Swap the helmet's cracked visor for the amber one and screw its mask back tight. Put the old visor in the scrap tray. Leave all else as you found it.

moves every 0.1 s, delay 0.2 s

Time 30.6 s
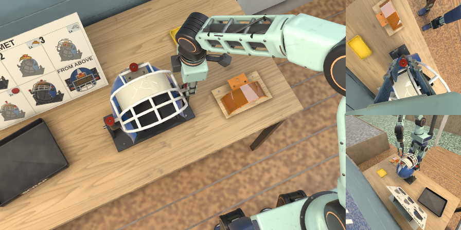C572 R512744352500600500506500400032e570624309

R500500500500507500500
R500500500500476500500
R500500500500452500500
R500500500500442500500
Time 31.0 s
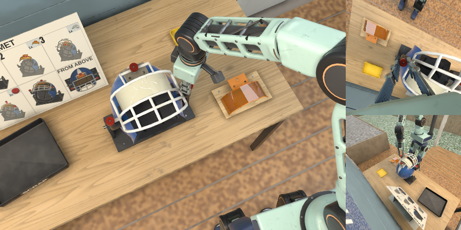C572 R512744352500600500458500409025e567623307

R500499500500441500500
R500498500500441500500
R500498500501441500500
R500497500501441500500
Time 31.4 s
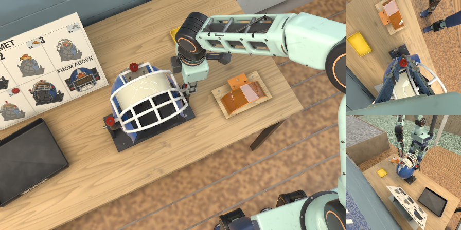C572 R512744352500600500545500411024e574626313

R500497500500445500500
R500499500500465500500
R500500500500488500500
hold
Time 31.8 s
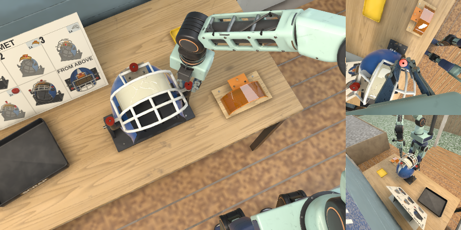C572 R512743352500600500594500466024e578628317

hold
R500491500
R501482501
R505478510500504500500
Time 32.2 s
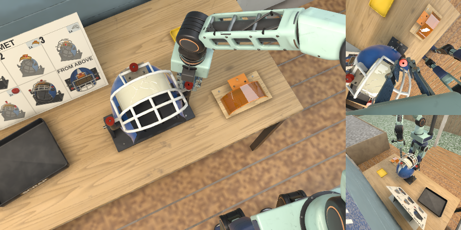C572 R512743352500600500597500477024e578629317

R511482522500510500500
R516499534499518500500
R519518539499523500500
R518532538500525500500
